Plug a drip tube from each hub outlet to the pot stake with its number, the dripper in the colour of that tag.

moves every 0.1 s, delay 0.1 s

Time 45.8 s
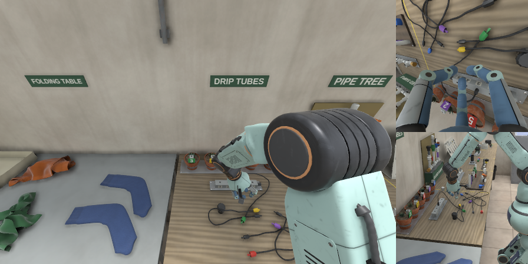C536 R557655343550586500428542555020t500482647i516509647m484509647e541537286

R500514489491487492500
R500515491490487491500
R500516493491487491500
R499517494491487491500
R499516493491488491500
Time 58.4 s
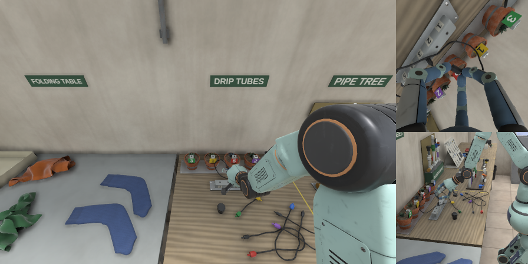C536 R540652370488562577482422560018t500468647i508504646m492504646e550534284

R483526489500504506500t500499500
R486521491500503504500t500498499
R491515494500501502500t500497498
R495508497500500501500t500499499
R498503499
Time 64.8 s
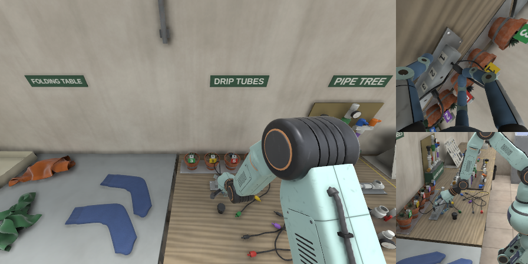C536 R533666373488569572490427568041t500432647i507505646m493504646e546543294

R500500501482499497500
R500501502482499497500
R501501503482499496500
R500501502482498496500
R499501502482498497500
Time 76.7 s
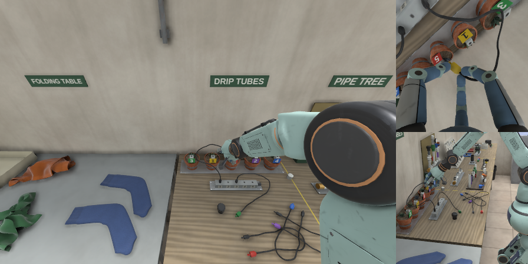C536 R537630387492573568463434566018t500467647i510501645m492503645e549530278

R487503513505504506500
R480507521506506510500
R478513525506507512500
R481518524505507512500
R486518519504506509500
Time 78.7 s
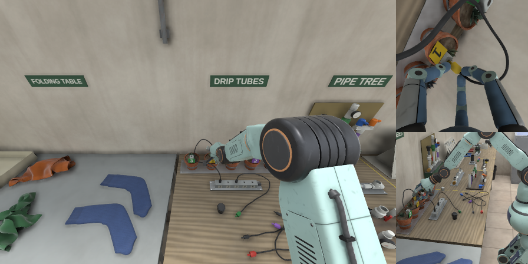C536 R524643403486562578489421560018t500467647i509502645m492503645e544543294

R500504500i492499497
R500504500i486498494
R500505499i484498493
Ri483498491
Ri482497490
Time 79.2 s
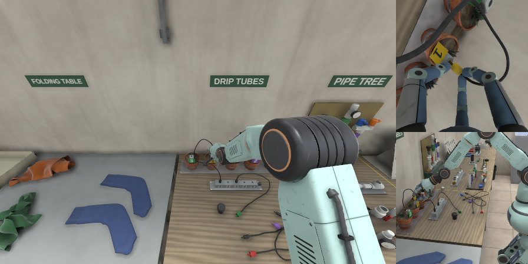C536 R524644403486561578489421560019t500467647i507504646m491506646e544543294

hold
hold
R500499500i483496490
R500495499i483495490
R498492497500500500500i483495490
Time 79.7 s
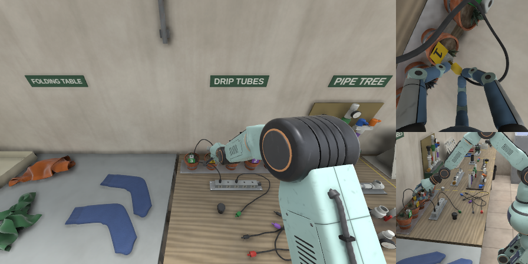C536 R524643402486562577489421561018t500467647i506503645m490504646e544543293

R497491496i490497493
R497494496i494499496
R498497498i496499497
Ri495500498
Ri495500498
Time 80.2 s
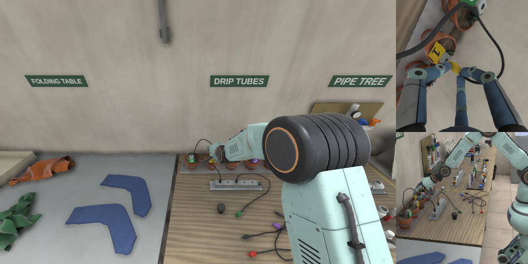C536 R523640401486561578489421560017t500467647i508501645m491502645e544541291

hold
hold
R502504502
R503507503
R502505502
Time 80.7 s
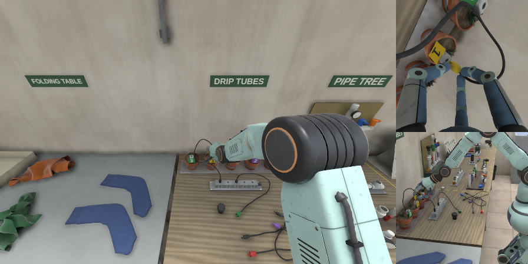C536 R524642402486561578489421560017t500467647i508501645m492502645e544542292

R501502501
hold
hold
R500501501
R500502501
R500503501
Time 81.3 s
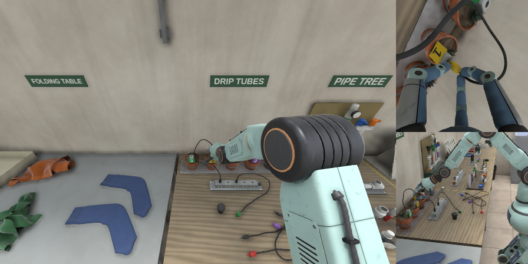C536 R524642402486561578489421560017t500467647i508501645m492502645e544543293

R500503502
R500503501
R500503501
R500503500
R500503500
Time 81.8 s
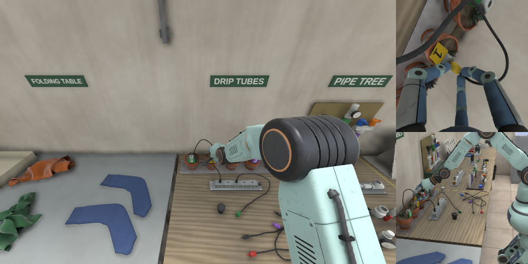C536 R524644403486561578489421560017t500467647i508502645m492503646e544543294

R500503500i490499495
R500503500i485498492
R500503500i482497490
Ri482498490
Ri481499489
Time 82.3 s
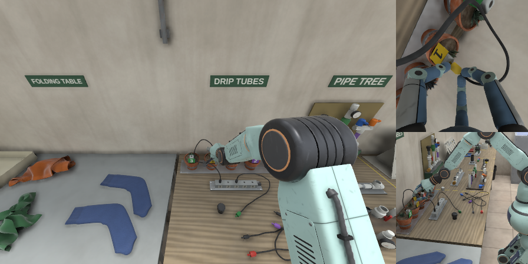C536 R524644403486561578489421560018t500467647i507503645m491504646e544544294

hold
R500502500498500500500i478497485
R499502499492499499500i476496484
R499501499486499497500i477495484
R500501500483500496500
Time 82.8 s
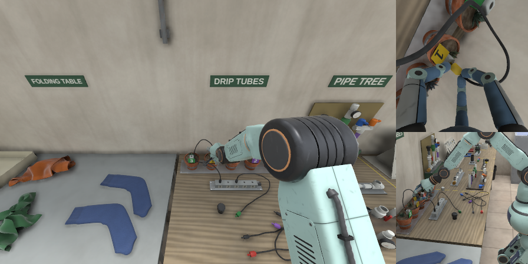C536 R524644402486567573488426566018t500467647i505504645m490505646e544543294

R500501501482499497500i477494484
R500501501482499497500i478494484
R499502501482498496500i478493484
R499502502482498496500
R500502502482498496500i479493484
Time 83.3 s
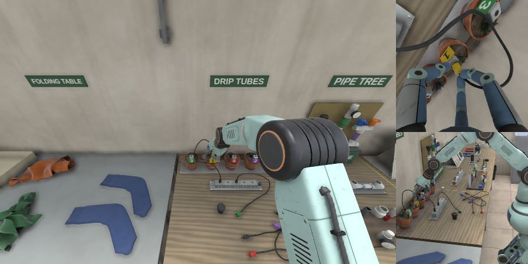C536 R524644402490587548482451585017t500467647i503503644m489504646e543548298

R500502501483497496500i480492484
R500502501483496495500
R500502502483494495500
R500503502485493496500
R501506501491495498500
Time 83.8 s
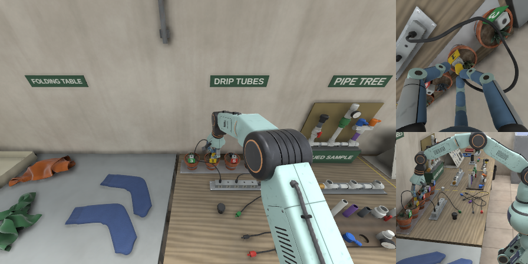C536 R524644402494597522473478594016t500467647i503501644m488502646e541559306

R501509500496498499500
R501510499i480495485
R501511500m511500497
R501511500i480496486m519500494
Rm522502493
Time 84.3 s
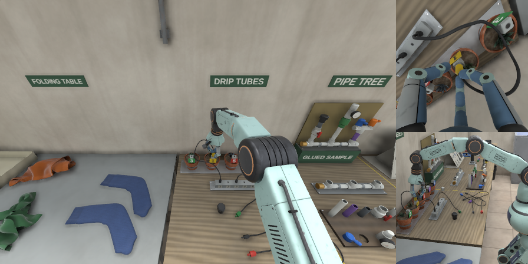C536 R523645403495599514469485594016t500467647i503501643m488501645e541566310

Ri480497486
Ri479497485
Ri477497484
R501506500t500506500i500502501m501502501
R501502500i504503503
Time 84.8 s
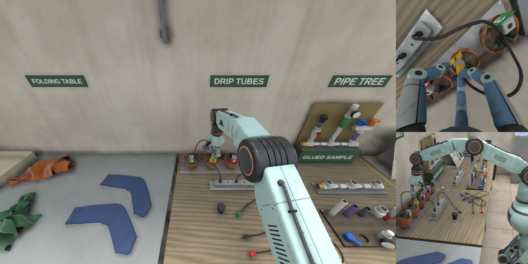C536 R524646403495599514469485594016t500467647i505502644m491503646e541566310

R500499500t500506500
R499499501t500506500
Rt500506500
Rt500506499
R500500500t500506500
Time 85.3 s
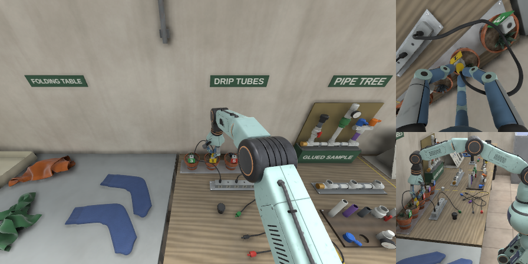C536 R524645402495599513469486594013t500477647i509505647m491505647e541566310

Rt500505500
Rt500505500
Rt500505500
Rt500505500
Rt500505500
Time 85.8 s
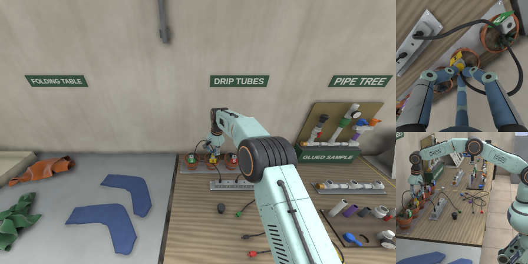C536 R524645403495599513469486594007t500485647i509505647m491505647e541566310

Rt500505500
Rt500505500
Rt500503499i497498499m505498498
Rt500506497i492495496m510494495
R499501501i492495496
R499502502
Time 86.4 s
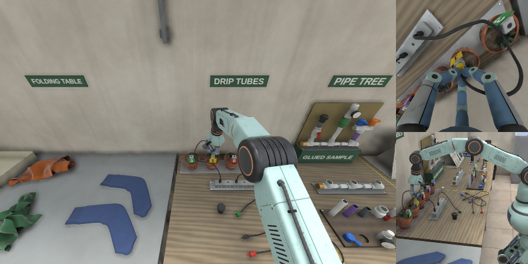C536 R524645402495599513469486594003t500490647i508504646m492505647e541566310

R499502502
R498504501
R497505500
R498506499
R500507497
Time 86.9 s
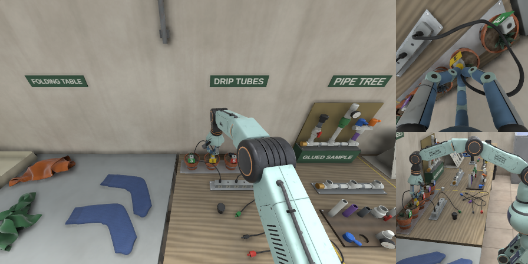C536 R523645403495599513469486594003t500489647i507503646m492504647e540567311

R501508498
R502508499
R502509501t500506497
R501510503
R500511503
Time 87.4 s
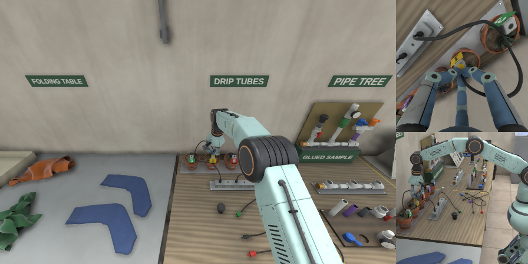C536 R524646403495599514469485594003t500490647i507504646m492504647e541566311

R499512503
R499512502
R499512500
hold
hold
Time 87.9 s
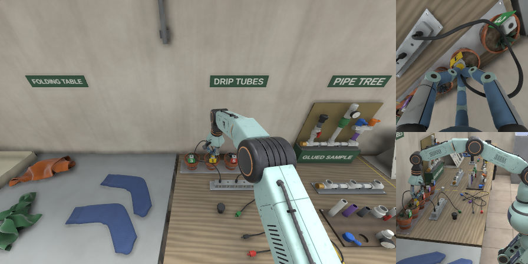C536 R524646403495599514469485594003t500490646i507503646m492504647e540566311

hold
R500511501t500503498i497499498m505498497
R500509501t500497500i503503500m498502499
R500508501t500493500i508505501m493504500
R500506501t500492501i509505502m492504501
R500502501t500491502i507504501m493504501
R500499500t500494501i503502500m497502500
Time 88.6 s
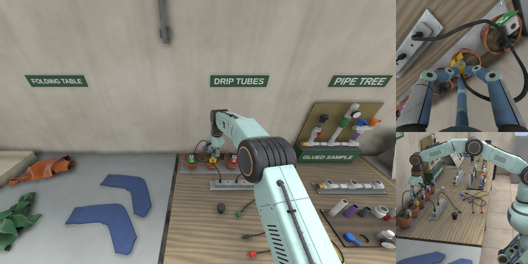C536 R524647402495599513469486594017t500483646i514508647m486508646e541567310

R500496500t500497501
R500492500t500501500m501500500
R500486499
R503477495500504502500
R507469490499508504500t500501500
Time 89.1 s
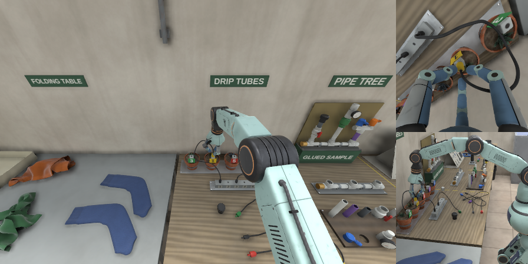C536 R524642402495599513470486594021t500481647i516509646m484509646e541565309

R514468480496511506500
R519474470492512506500
R523484464489513505500
R524493463488513505500
R524498464488514504500
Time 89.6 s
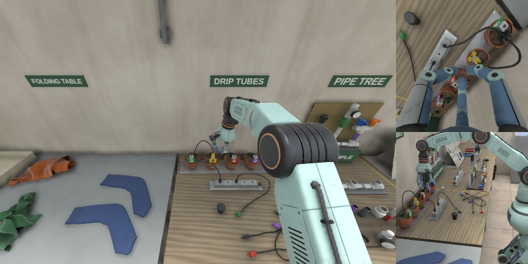C536 R534629386486599502495497600020t500482647i516509646m485509646e549549300

R524500464488514504500
R523503465488513504500
R522505466487513504500
R521507468487514504500
R520510470487514504500
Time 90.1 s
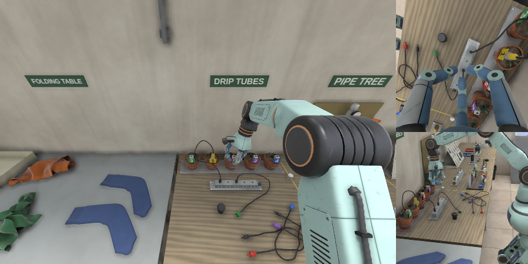C536 R545630368478597486517518597020t500482647i516509646m485509646e555543294

R518514472487512504500
R517517473487512504500
R516520476487512504500
R515522478487512504500
R514525481487512504500
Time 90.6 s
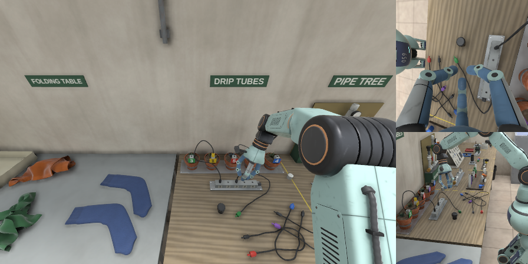C536 R555640352464588470538543581020t500482647i516509646m485509646e564544295

R513527482486512504500
R512528483487512504500
R511529484487512504500
R510530484487512504500
R511531485487512504500
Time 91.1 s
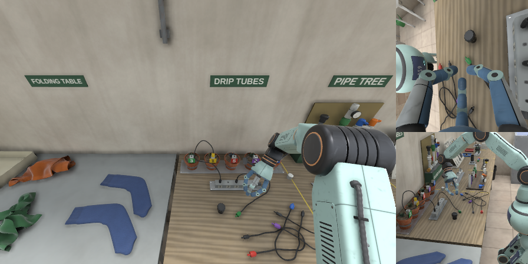C536 R561655342449576459550565557020t500482647i516509646m485509646e572555302

R511533490487511505500
R509534496488511505500
R506529504493509503500
R502520510497505501500
R500510508499502500500
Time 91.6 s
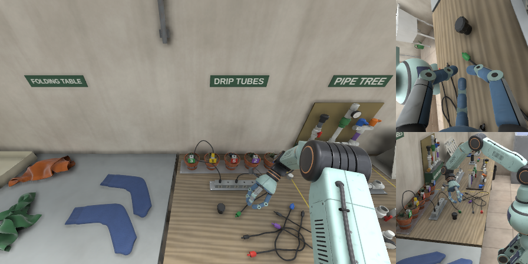C536 R564670341437565457553576537020t500482647i516509646m485509646e579569308

R499504504500501500500
hold
hold
hold
R494503498501499499500
R488506495502497498500
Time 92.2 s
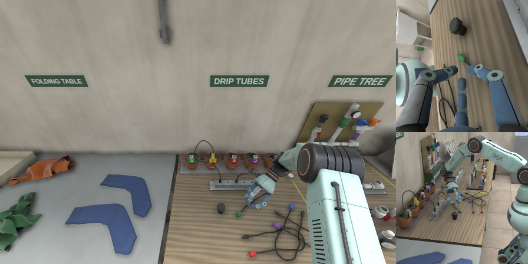C536 R564672343437565457554576536020t500482647i516509646m485509646e580572310

R481508493503496497500
R478511492503496496500
R484514494502497497500
R492514497
R497510499
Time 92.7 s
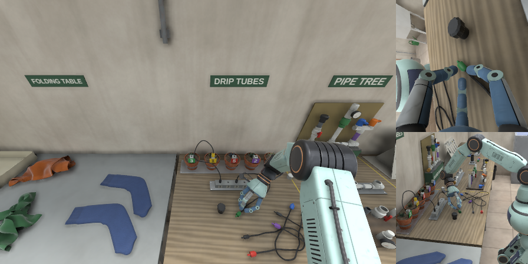C536 R555678339443569456555572542020t500482647i516509646m485509646e574570311

R499507500
R500504500
hold
R500500500
hold
hold
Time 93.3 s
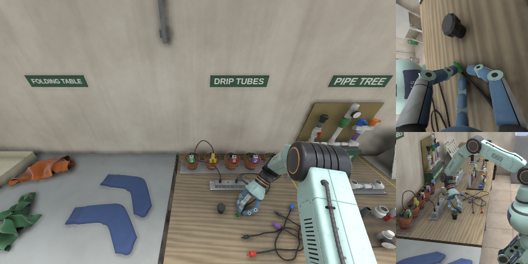C536 R555680339443569457555572542020t500482647i516509646m485509646e574572311

Rt500486500i490494498m510494498
hold
Rt500487500i490494498m510494497
Ri492496497m507496497
hold
Ri495498498
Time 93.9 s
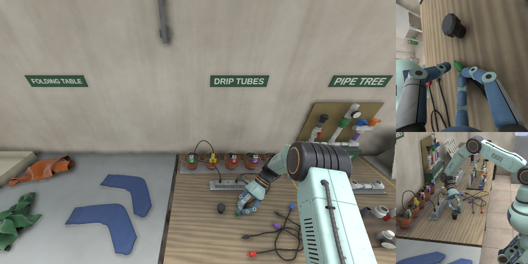C536 R555680339443569457555572542016t500467647i507503645m493503645e574572311

hold
hold
hold
hold
hold
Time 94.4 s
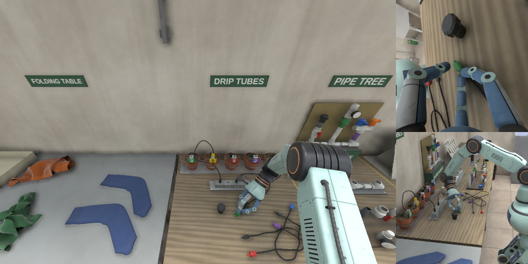C536 R555680339443569457555572542016t500466647i507503645m493502645e574572311

Rt500513500i502502502m491507502
hold
R499500499t500513499i502502501
Ri508505500
R499501499m499501500
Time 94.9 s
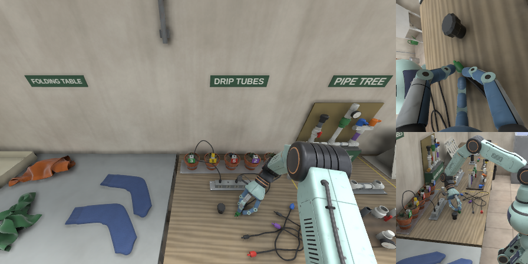C536 R555680339442569457555572542016t500479647i508504647m485508646e574572311

R499502499
R499502499
hold
R500501500
hold
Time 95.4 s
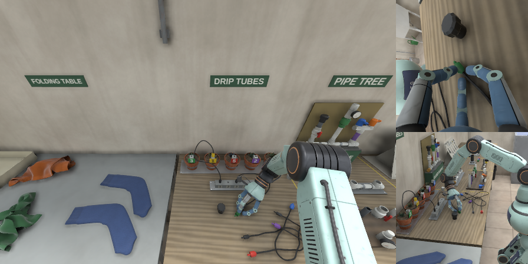C536 R554681339443569457555572542020t500481646i515509646m485509646e574572311

hold
Rt500488501i492496500m502499501
Rt500485500i491496499m510495498
Rt500487500i490495498
Ri490494496
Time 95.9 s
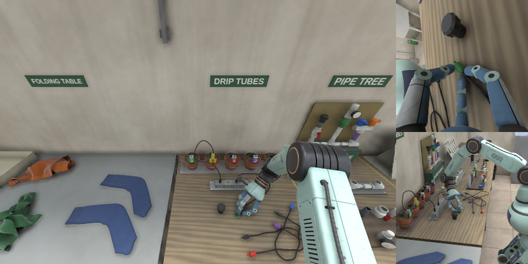C536 R554681339443569457555572542020t500472647i510506646m487507646e574572312

Ri493496496m504498499
Ri494497497
hold
hold
Ri494499497
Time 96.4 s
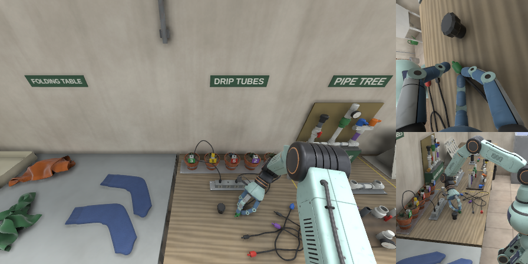C536 R554681339443569457555572542019t500466647i508503646m490503646e574572312

hold
hold
R501489503
R503477506501499499500
R504469508507498496500
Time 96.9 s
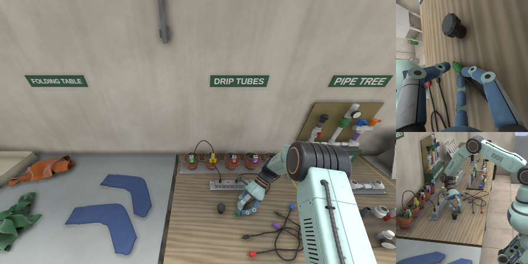C536 R555678340443570457555572543019t500466647i508503646m490503646e573569310

R503465509512496493500
R503464509515495491500
R504465509515495491500
R504465509516495491500
R503466509516494491500
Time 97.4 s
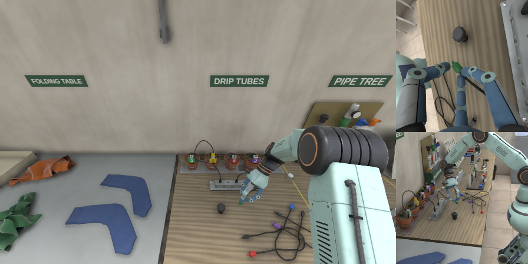C536 R557660345456585471560551562019t500466647i508503646m490503646e567547297

R502466510516494491500
R501467512516495492500
R499469515515494492500
R497472517515493492500
R494475520516493493500
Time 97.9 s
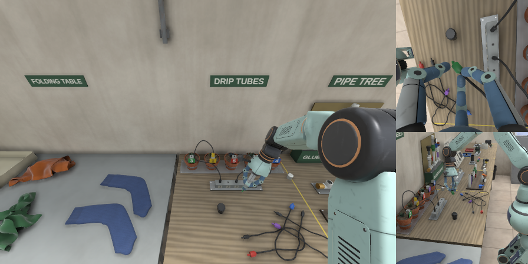C536 R558642352473596495558520579019t500466647i508503646m490503646e561533283

R492476523516492493500
R489479525515492493500
R486482528515491493500
R484485531515491494500
R482487533516491494500
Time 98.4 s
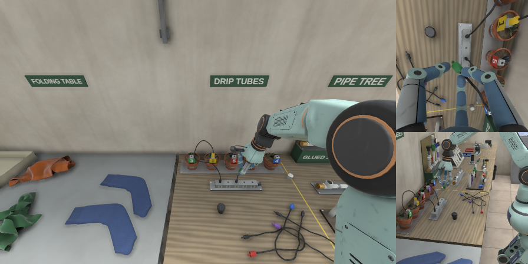C536 R552630367485597520545488589019t500466647i508503646m490503646e556529277

R480490532515490494500
R477491532515489494500
R473492530515489494500
R468493528515489494500
R463495524514488495500
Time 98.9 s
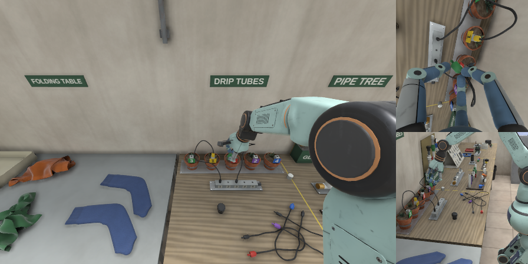C536 R540625384489589544524460588019t500466647i508502646m490504646e551531279

R459498520513487496500
R457500515513487496500
R455502511513486496500
R453505509512486496500
R454508508512486496500
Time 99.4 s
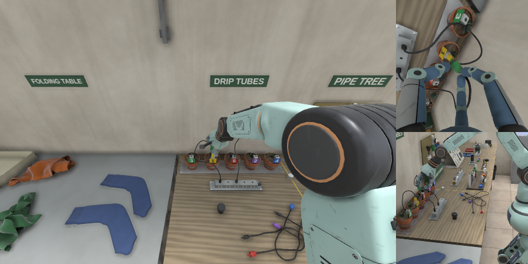C536 R517624394484578561499438579019t500466647i508502646m490504646e543534283

R457512508511487497500
R462516508509489497500
R470521508508491497500
R478525507507492498500
R485522505504495499500
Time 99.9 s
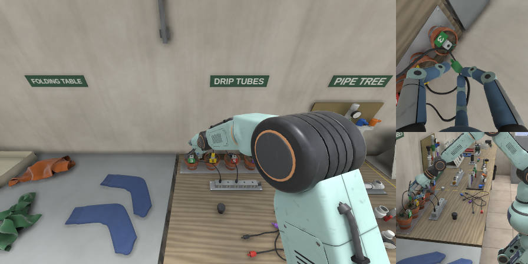C536 R497633399475568569479427565019t500466647i508502646m490504646e536541290

R491516504502497499500
R496508502
R498503500
hold
hold
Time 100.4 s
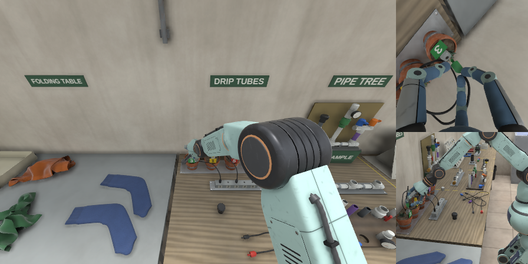C536 R493639401473566570476425562019t500466647i508502646m490504646e534544292

hold
hold
hold
hold
hold
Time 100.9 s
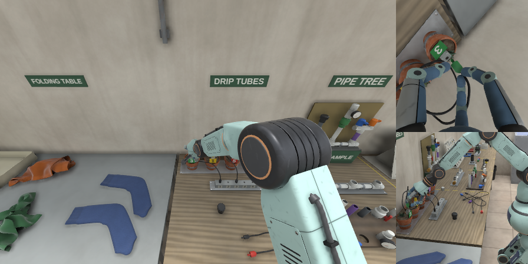C536 R493639401473566570476425562019t500466647i508502646m490504646e534544292

R501501500
R503506501
R505510502
R504509503
R502505503
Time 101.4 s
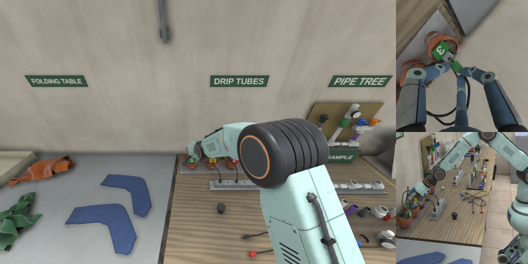C536 R494641401473566570476425562019t500466647i508502646m490504646e534545293

R501504503
R500504502
R500503501
R499502500
R499502499
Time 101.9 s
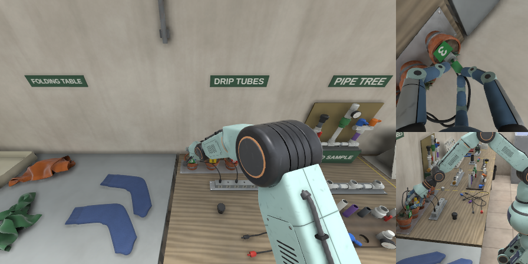C536 R494643402473566570476425562019t500466647i508503646m490504646e534547295

R498503498
R498503498
R498502498
hold
R499502499
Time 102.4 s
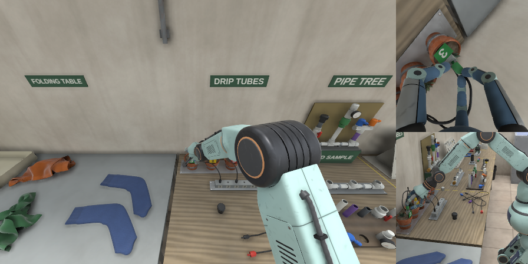C536 R493644401473566570476425562019t500466647i508504646m490505646e534547295

hold
hold
R500501501493500497500
R499501502486500494500
R499500502483500494500
